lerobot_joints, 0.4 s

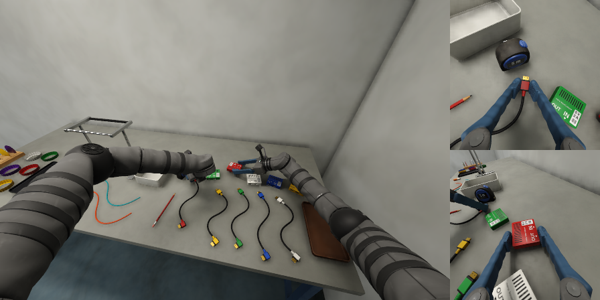R joints 50 20 -45 50 -96 57 -84, 749 -85 32, 42 76 -49, 88 -48 0, 59. L joints 87 16 -118 77 -149 81 -93, 691 148 19, 51 30 -81, 51 -86 0, 18. Camera 106 -2 641, 80 -1 -61, -2 -100 0
{"right_j1.pos": 50.0, "right_j2.pos": 20.3, "right_j3.pos": -44.7, "right_j4.pos": 49.8, "right_j5.pos": -95.6, "right_j6.pos": 56.8, "right_j7.pos": -84.5, "right_grip.pos": 47, "left_j1.pos": 86.5, "left_j2.pos": 15.8, "left_j3.pos": -117.9, "left_j4.pos": 77.4, "left_j5.pos": -149.3, "left_j6.pos": 80.9, "left_j7.pos": -93.3, "left_grip.pos": 15}

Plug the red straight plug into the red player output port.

{"right_j1.pos": 50.2, "right_j2.pos": 19.4, "right_j3.pos": -44.7, "right_j4.pos": 46.9, "right_j5.pos": -94.1, "right_j6.pos": 58.4, "right_j7.pos": -88.9, "right_grip.pos": 69, "left_j1.pos": 86.3, "left_j2.pos": 15.8, "left_j3.pos": -117.9, "left_j4.pos": 77.2, "left_j5.pos": -149.3, "left_j6.pos": 80.6, "left_j7.pos": -93.3, "left_grip.pos": 0}
